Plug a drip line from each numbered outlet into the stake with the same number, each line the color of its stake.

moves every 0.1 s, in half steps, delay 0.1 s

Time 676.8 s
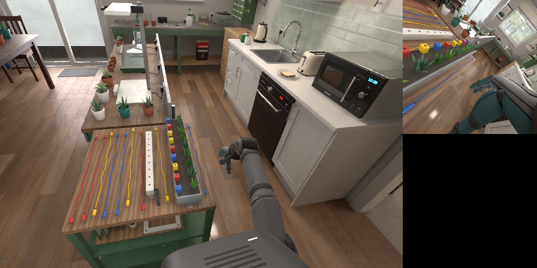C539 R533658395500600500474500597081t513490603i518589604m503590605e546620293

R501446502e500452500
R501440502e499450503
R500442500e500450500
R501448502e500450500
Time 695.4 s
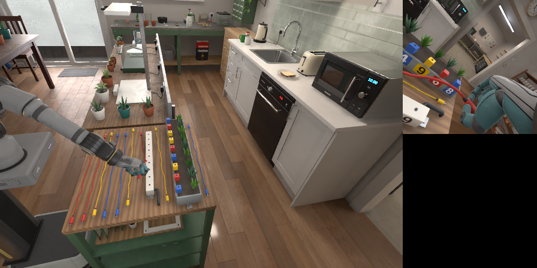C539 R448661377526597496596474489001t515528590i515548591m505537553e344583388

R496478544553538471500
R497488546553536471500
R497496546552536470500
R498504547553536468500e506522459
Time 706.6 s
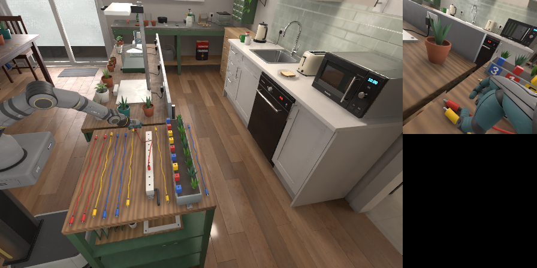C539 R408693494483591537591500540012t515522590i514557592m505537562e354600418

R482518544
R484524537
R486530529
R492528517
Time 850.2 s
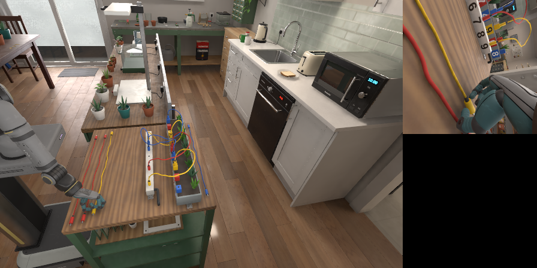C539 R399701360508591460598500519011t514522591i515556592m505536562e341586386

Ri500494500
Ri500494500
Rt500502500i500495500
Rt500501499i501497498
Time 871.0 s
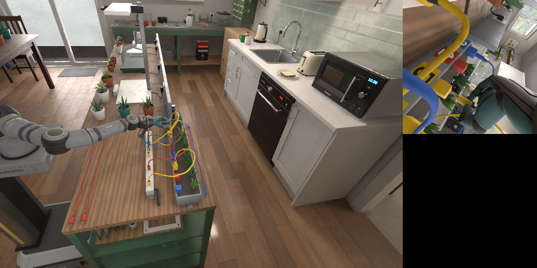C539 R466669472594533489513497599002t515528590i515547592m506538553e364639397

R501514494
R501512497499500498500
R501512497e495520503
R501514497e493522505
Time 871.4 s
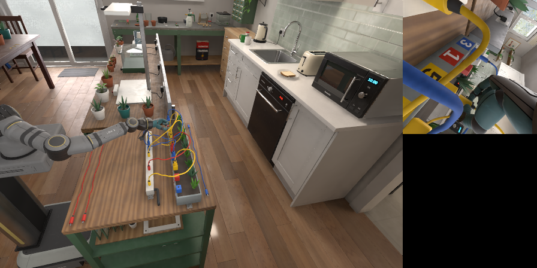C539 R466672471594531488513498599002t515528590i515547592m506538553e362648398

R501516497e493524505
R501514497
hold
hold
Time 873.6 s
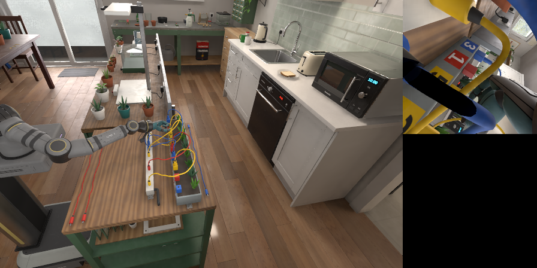C539 R466675471594531488513497599001t512530590i515548592m506538553e361654399

hold
hold
hold
hold
Re503490498
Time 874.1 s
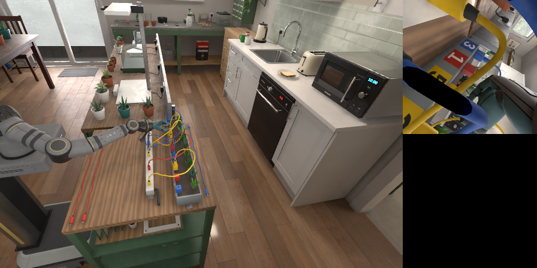C539 R467674471594531488513498599001t513529590i515548592m506538553e361653399

hold
hold
hold
R502500499t504521485i505478483
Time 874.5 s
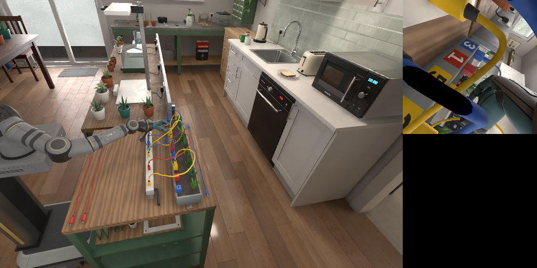C539 R467674471594531488513498599001t513529590i515548592m506538553e361652399

Rt502511494i503488493
Rt500499500i500499500
Ri500501500
Rt500499500i500502500
Rt500499500i500502500
Rt500497500i500503500
Rt500492500i499508499m500499504
Rt501493500m500500505
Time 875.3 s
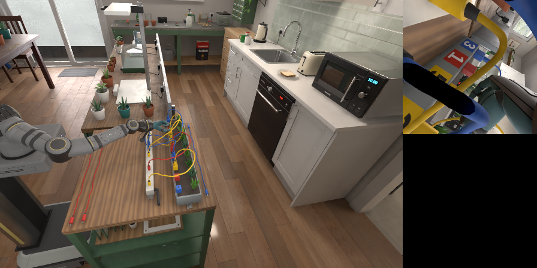C539 R467674471594531488513498599006t513526590i515551592m506538553e361652399

Rt501498500i499504499m500500505
Rm500500505
Rm500499504
Rm500499504
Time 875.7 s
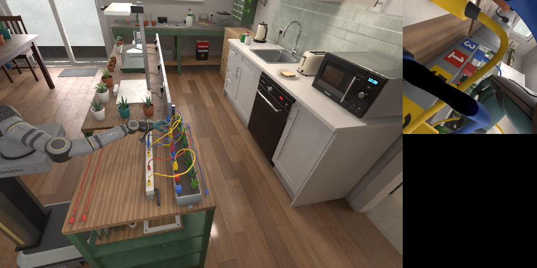C539 R467674471594531488513498599013t514522590i514557591m506537559e361652399

R481492504498500501500
R451480509497500502500
R422470514486492515500
R404470512470478530500
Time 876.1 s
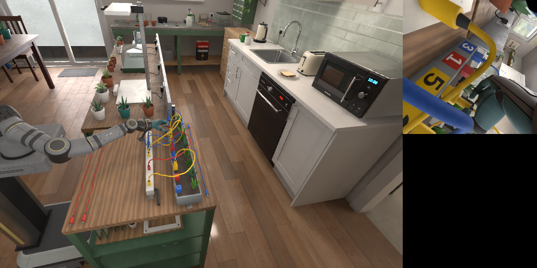C539 R464673472594531488513499599012t514522590i514557591m506536562e361652397

R399480504457470546500e512336458
R396492496449468557500
R397498495448470562500e503376508
R397498498449472564500
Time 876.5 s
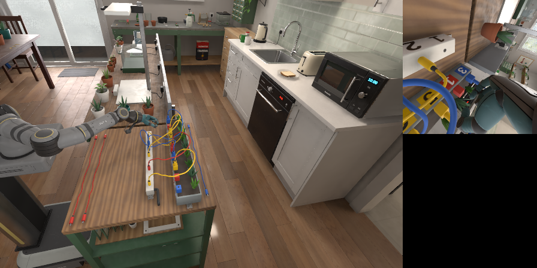C539 R446670473587549492497522598012t514522590i514557591m506536562e362630389

R393500503456468564500
R388500506464462561500
R389508511478456549500e504504509
R396512515494452533500e498526487
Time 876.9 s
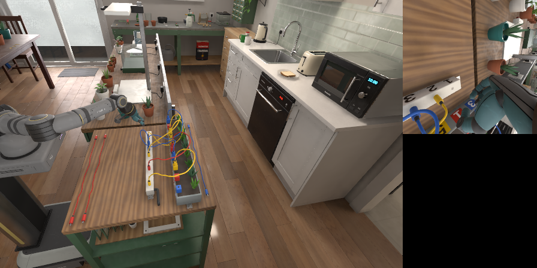C539 R427671473565575489467541585012t514522590i514557591m506536562e363619393

R406522518506450513500
R414526520517448496500
R415530521521446485500
R414532520521444481500
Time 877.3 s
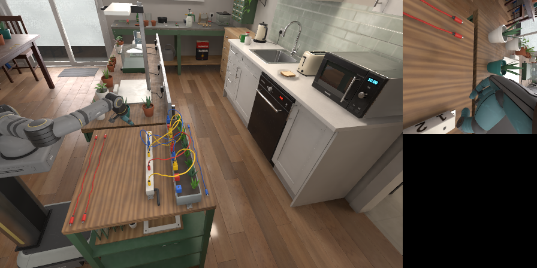C539 R409675476557582506439537570012t514522590i514557591m506536562e361624389

R412534516513444484500
R412532514505442489500e487536477
R414528508498440504500e497534495
R417524503491438518500e508530516
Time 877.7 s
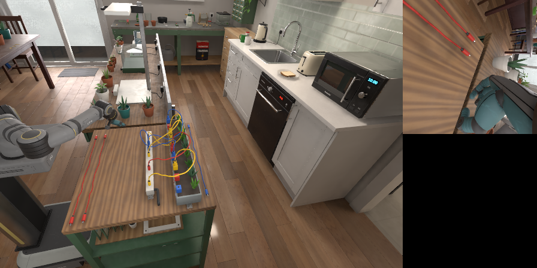C539 R394681480558574534422538550012t514522590i514557591m506536562e358630382

R430518497484436533500e519524535
R444510492480436542500e528520556
R449508486479438548500e529520565
R446512481481440550500
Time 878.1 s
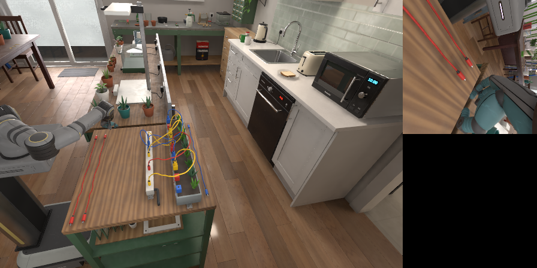C539 R380685480530584545405527513012t514522590i514557591m506536562e360635386

R447518478485452542500
R452524479491470526500
R464520483496486512500
R480512489
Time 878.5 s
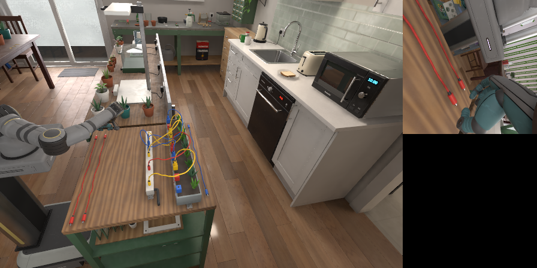C539 R370688477494591541402502482012t514522590i514557591m506536562e364638395

hold
hold
hold
R501508502
R501518504
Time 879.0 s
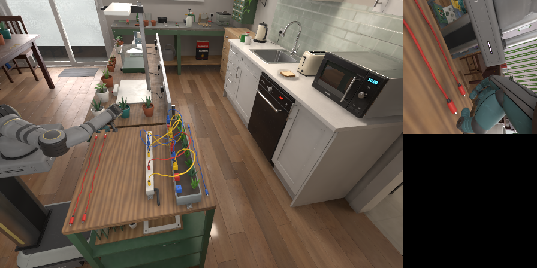C539 R367689475492591540402500480012t514522590i514557591m506536562e363639394

R500528507500502500500
R499536506
R501540504
R499540503e497524507
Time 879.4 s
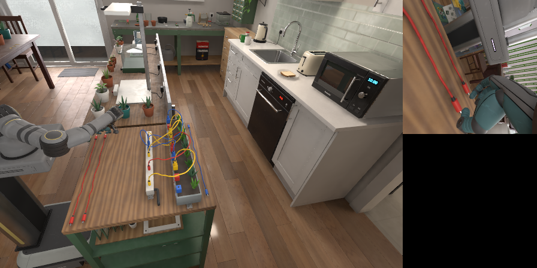C539 R367694476492591540402500481012t514522590i514557591m506536562e363641395

R501534502
R500524500
R502514499
hold
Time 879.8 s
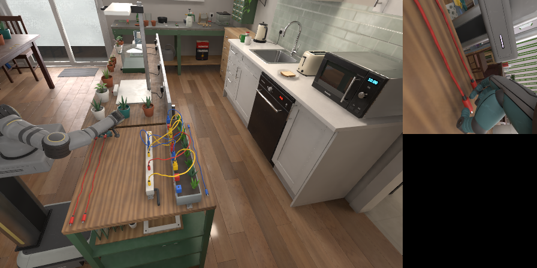C539 R367700477492591540402500481012t514522590i514557591m506536562e363644396

hold
hold
Rt500502500i500498500
Rt501504500i501495500
hold
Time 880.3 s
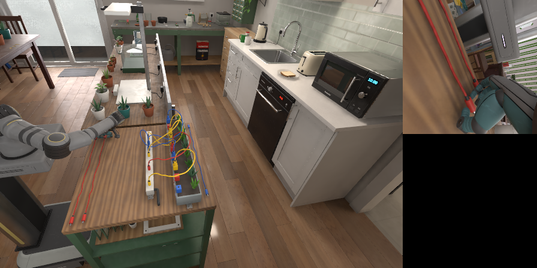C539 R367701477492591540402500481011t514523590i514556591m506536562e363644396

Rt500503500i500495500
Ri500495500
Rt500502500
Rt500502500i500495500
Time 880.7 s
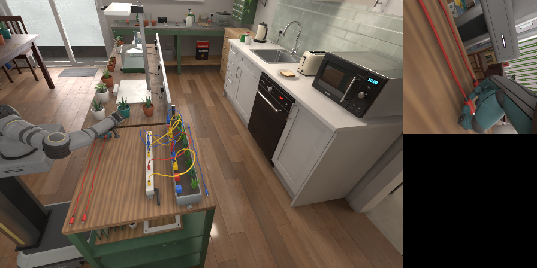C539 R367701477492591540402500481004t514526590i515550592m506536562e363644396

Rt500500499i500498499
Rt501505497i502493496m500500498
Rt501511494i502489493m500500497
R500494500t501513494i502489493
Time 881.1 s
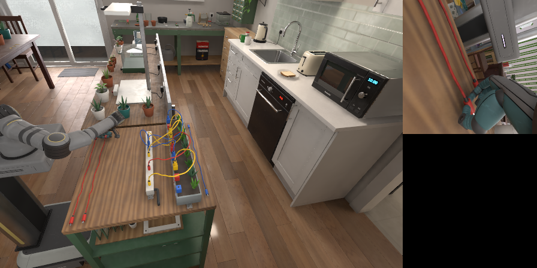C539 R367701477492591540402500481003t515527590i516548591m506536561e363644396

R502466499t501514494i502487493m500500497
R504432499501506497500t502512495i502488494m500500497
R513394498500528493500t502507497i500492496
R519372499500554490500t502505498i500494496m500500497e485442442
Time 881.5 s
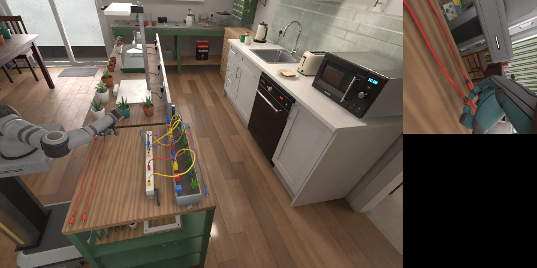C539 R368694477494591540401501483001t514528590i516548592m506536558e363642396

R527380501500572493500e478452440
R532404500499578498500t501507497i501493496m500500497
R534424501497580507500t501509496i502491495
R536434502497580509500t501510495i502490494m500501498
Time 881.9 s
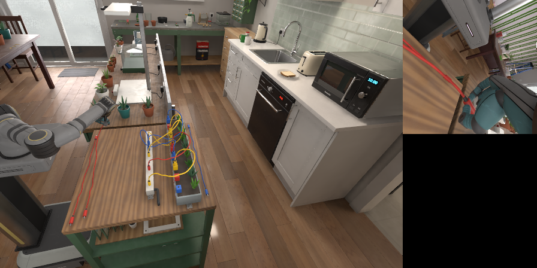C539 R373674477514592537403505525002t515528590i515548591m506537554e360633386

R536444502497578514500t501512494i502489493
R536454502498578518500i502488493
R537462501499578520500t501513494i502487493e480464477
R538464503499578520500e480460482
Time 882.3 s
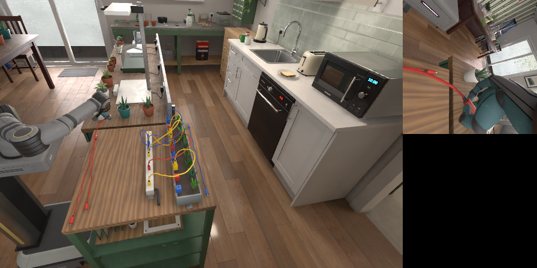C539 R379665477522594526426498567002t514528590i516548592m506537553e357625380

R538468503498578518500e480452485
R537472504500578517500
R536478502498578516500
R537482501500580514500
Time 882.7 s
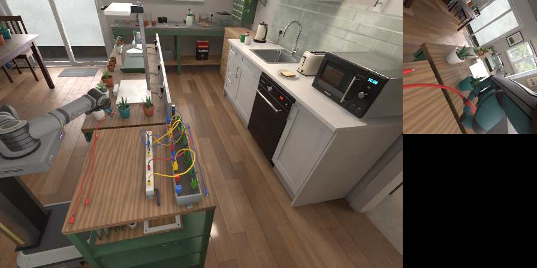C539 R386659477521597515466493594002t514528590i516548592m506537553e353616377

R537484501502580513500
R537486501507580510500
R536488502508578509500
R534488501514578510500e449390557
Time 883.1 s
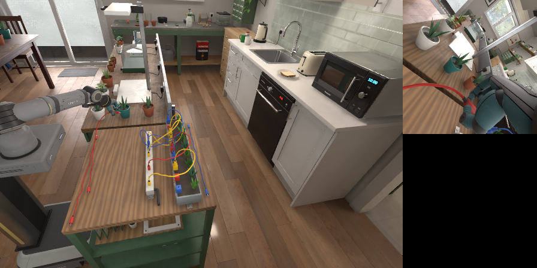C539 R393657478519598506515491599002t514528590i516548592m506537553e348600380

R533490499522574514500e447400568
R532496497531572517500t503513494i502487491e440406582
R531500496537570518500e431406612
R529502497537568518500e427414642
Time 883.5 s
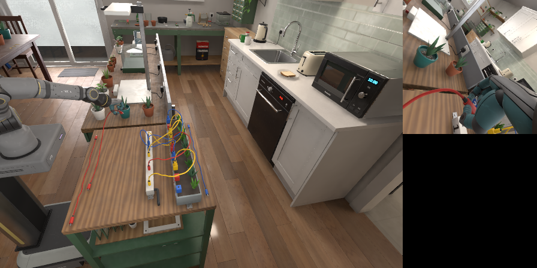C539 R398656478513598512557482580002t514528590i516548592m506537553e339581391

R528496498533562514500e429434645
R529490497529558507500t503513494e442460622
R531488496526556502500t504514493i502486490e459480589
R534494494527560501500
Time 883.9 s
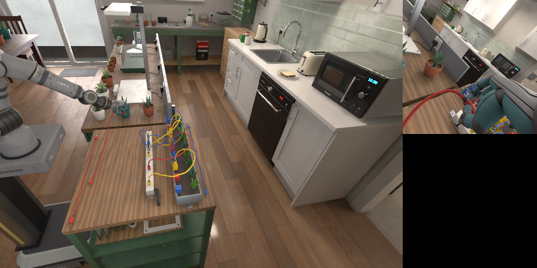C539 R403656478513595527584475549002t514528590i516548592m506537553e327569414

R534502494528566502500
R536508492533570502500
R536514492537570501500
R536518492540568502500
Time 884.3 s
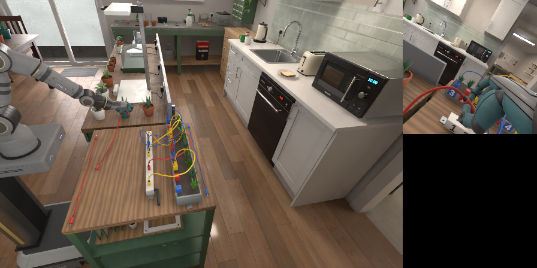C539 R409655478524589538595471508002t516528590i516547592m506537553e324569425

R535520495542568501500
R535522495544568497500
R535526498543568492500
R536530500543568488500
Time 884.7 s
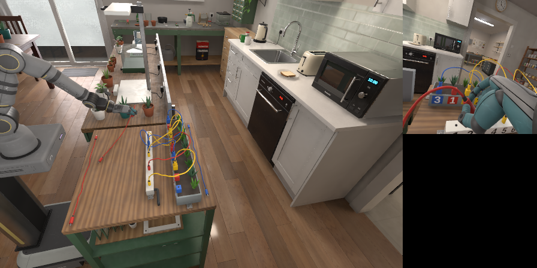C539 R416658478543578546589474462002t516528590i516547592m506537553e328572433

R537532501542566483500
R537536501541566479500
R534540501541564475500
R534548504540564470500
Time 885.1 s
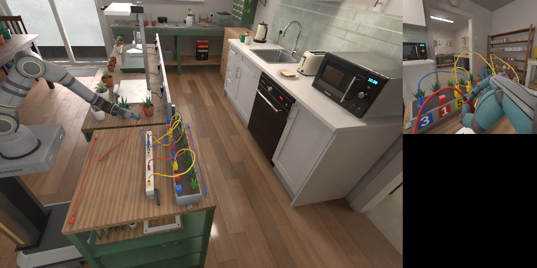C539 R424664478568561542563481424002t516528590i516547592m506537553e337580442

R534556504538564467500
R537566504538562464500
R534572504535558466500
R524572500526540475500
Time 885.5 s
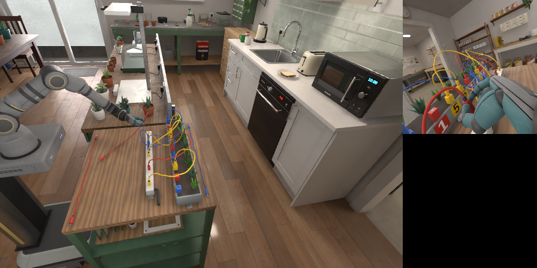C539 R431673478590537522526494404002t516528590i516547592m506537553e346598453

R514564500
R506540498505506494500
R503518498
hold
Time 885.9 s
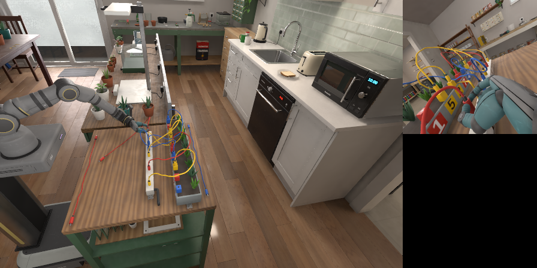C539 R433683478596527512512501401002t516528590i516547592m506537553e350615458

hold
hold
hold
hold
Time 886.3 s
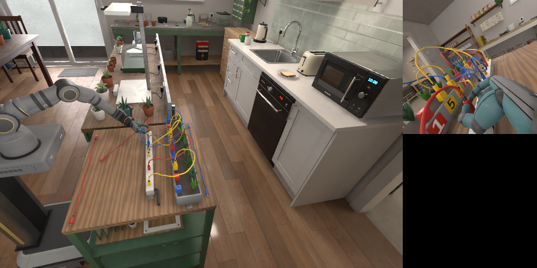C539 R433683478596527512513501401002t516528590i516547592m506537553e350616459

hold
hold
hold
R499508498498500497500
R499516498496500491500
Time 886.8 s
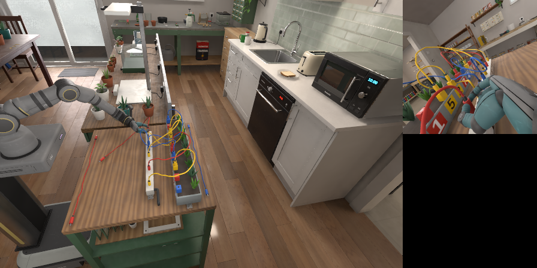C539 R433683478596527512513501401002t516528590i516547592m506537553e350616459

R499520498
R501516497
R501512497t501514494
R502512499
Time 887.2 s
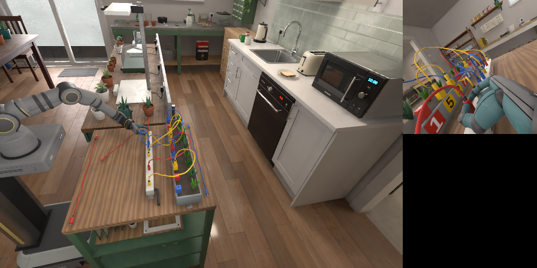C539 R433686478597523512513498401002t516528590i516547592m506537553e350620460

R502514499
R500516500
hold
hold
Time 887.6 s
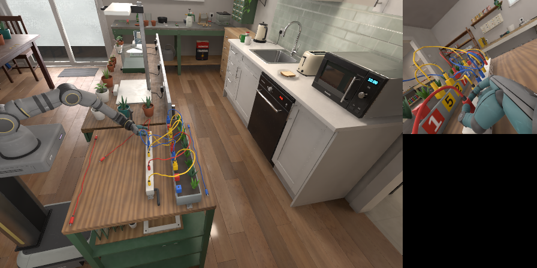C539 R433688478597522512512498401002t516528590i516548592m506537553e350622460

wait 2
R498510501t500516491i503484488
R498512501t502521487i505479483
R497516502t502522486i505479482
R497524502i505478482
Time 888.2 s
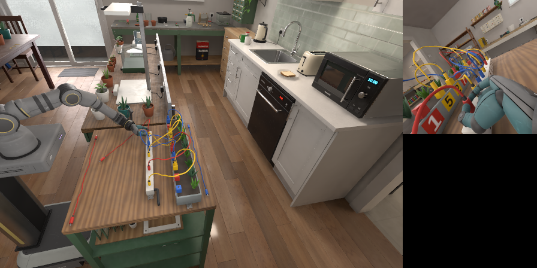C539 R433688478597522512512498401001t516529590i516548592m506537553e350622460

R498530504
R498534504
hold
hold
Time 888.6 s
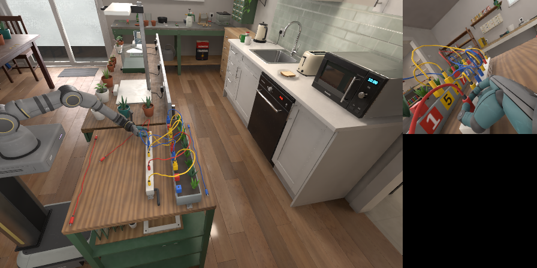C539 R433690478597522512512498401001t518529590i516548592m506537553e350624460

R498514501
R498504501
R497500499
R497498499
